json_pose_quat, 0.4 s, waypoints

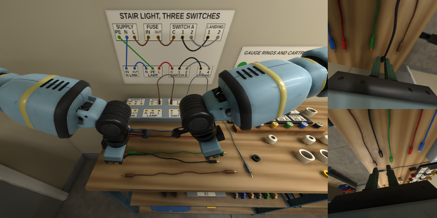R 389 -173 97, 1 -48 -88, 100 2 0, 23. L 385 160 57, 0 19 -98, -100 -2 0, 12. Base. Head 0 42. Camera 195 0 465, 74 0 -67, 0 -100 0
{"right": {"position": [0.389, -0.173, 0.097], "rotation": [0.178, 0.677, 0.693, -0.173], "gripper": 0.023}, "left": {"position": [0.385, 0.160, 0.057], "rotation": [0.067, -0.709, 0.698, 0.069], "gripper": 0.012}, "base": [0.000, 0.000, 0.000], "head": [0.001, 0.732]}

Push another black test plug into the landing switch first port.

{"right": {"position": [0.389, -0.153, 0.082], "rotation": [0.263, 0.649, 0.665, -0.258]}, "left": {"position": [0.385, 0.156, 0.065], "rotation": [0.005, -0.712, 0.702, 0.006], "gripper": 0.000}, "head": [0.000, 0.732]}
